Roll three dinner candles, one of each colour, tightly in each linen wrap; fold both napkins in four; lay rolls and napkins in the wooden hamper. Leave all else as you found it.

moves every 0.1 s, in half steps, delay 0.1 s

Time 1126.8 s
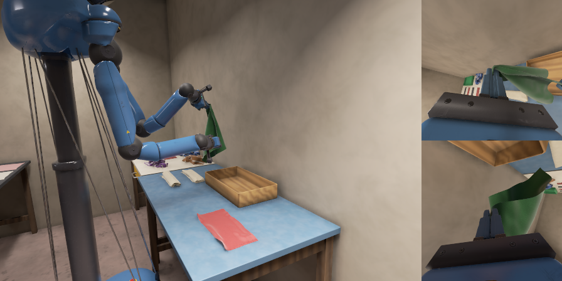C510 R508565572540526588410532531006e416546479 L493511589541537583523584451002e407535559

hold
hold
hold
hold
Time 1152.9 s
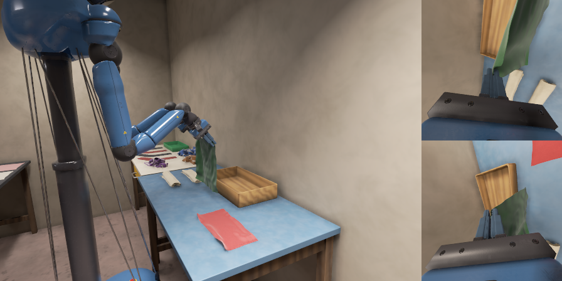C510 R500557539560577524429564471006e411547477 L476556599559577524429564471002e371547573

hold
hold
hold
hold
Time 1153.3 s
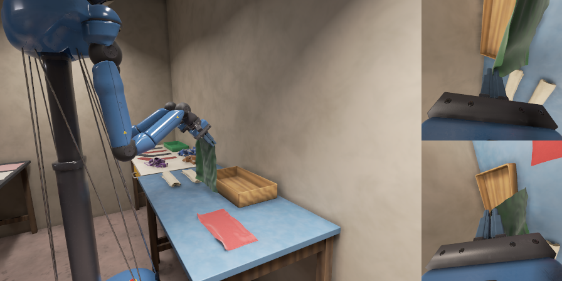C510 R500557539560577524429564471006e411547477 L476556599559577524429564471002e371547573

hold
hold
hold
hold
hold
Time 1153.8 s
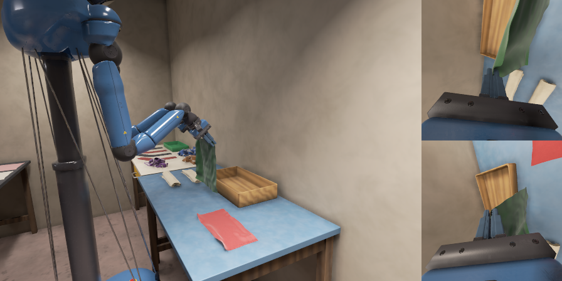C510 R500557539560577524429564471006e411547477 L476556599559577524429564471002e371547573

hold
hold
hold
hold
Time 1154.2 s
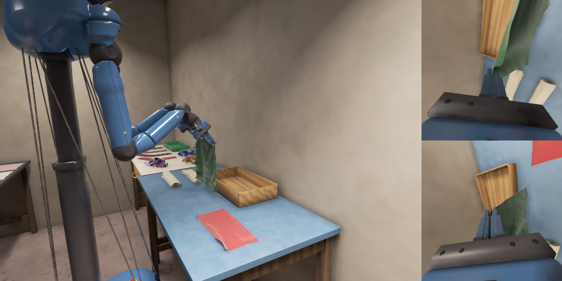C510 R500557539560577524429564471006e411547477 L476556599559577524429564471002e371547573

hold
hold
hold
hold
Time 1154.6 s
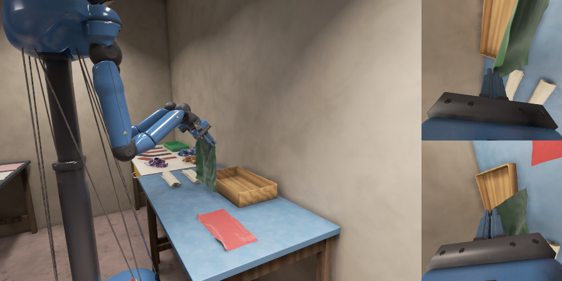C510 R500557539560577524429564471006e411547477 L476556599559577524429564471002e371547573

hold
R502504501 L502504501
R507508503 L507510503
R513514503 L514518505499500502500
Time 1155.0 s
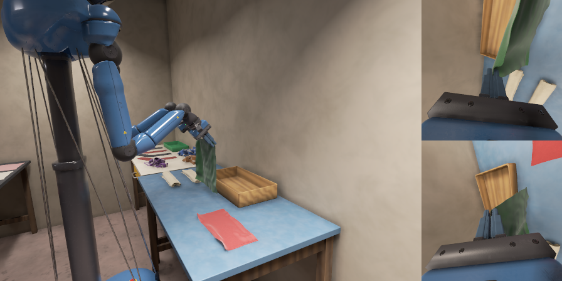C510 R501558539559577524429564471006e411547477 L476556599559577524429564471002e371547573

R518522506499502502500 L518524506
R520528506499502504500 L520530508499500502500
R517530504499500504500 L518534506499500502500
R507530503 L507534503499500502500
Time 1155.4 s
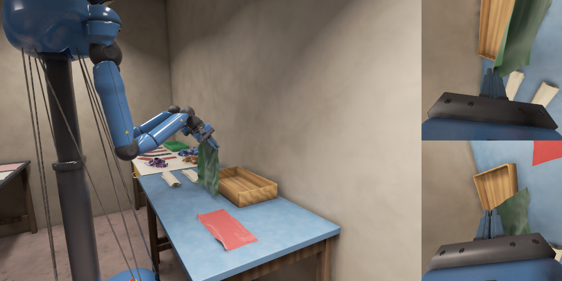C510 R504562540558578523428563471006e413546479 L480562600558578524428563471002e373546573

R493530497499500502500 L491532496499500504500
R477528489499500504500 L477528491499502504500
R466526485499500504500 L466526485499502502500
R461526484499500504500 L461526484497500503500
